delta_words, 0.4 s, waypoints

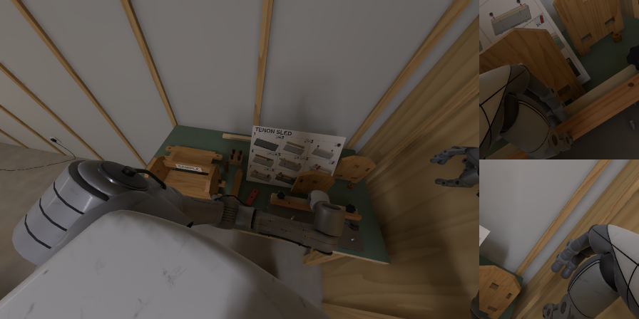R 575 380 261, 12 91 39, 28 -41 87, 43, tips 14 21 134, 26 81 135, 7 81 135, -11 43 71. L 334 684 274, 10 99 5, -25 7 -97, 12, tips 16 -34 134, 25 -63 135, 7 -63 135, -11 -62 132. Base. Head 33 51. Camera 1582, 0 78 62, 100 0 0

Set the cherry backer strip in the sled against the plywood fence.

R right 0 close 1t500500501i500500500m500500500r500500499 L right 1 down 3 away 4 tipleft 1 close 12t501492498i499504499m500503499r500502500 B500500499
